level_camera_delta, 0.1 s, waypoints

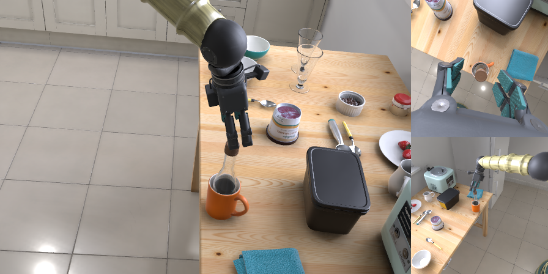R 134 635 781, 25 96 14, 16 10 -98, 72. Camera 906, 7 65 76, 99 -10 0

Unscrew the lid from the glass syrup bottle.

R499507498491502518470
